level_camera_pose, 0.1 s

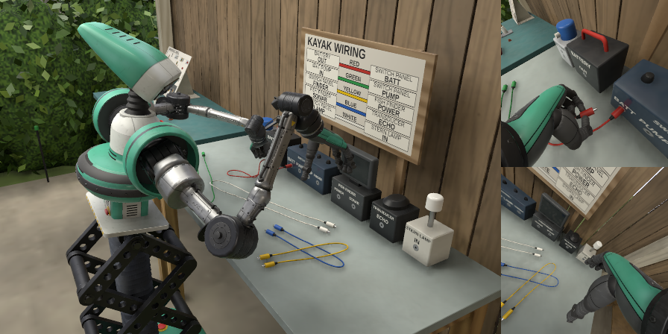R 182 485 1021, 0 100 0, 88 0 48, 96, tips 15 -12 123, 21 106 124, 4 106 125, -13 107 122, -28 104 102. L 79 746 1661, 38 92 -6, 19 -14 -97, 1, tips 19 -35 105, 19 -57 107, 6 -45 62, -10 -44 55, -22 -42 50. Base. Camera 805, 0 42 91, 100 1 0
R545621505500600500588500548096t500500500i500500500m500500500r500500500l500500500 L520686665538592494519486403001t500500500i500500500m500500500r500500500l500500500 B500500500

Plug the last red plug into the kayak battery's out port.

L511689679539592497535482408000t501485492i503515491r499500500l501500500
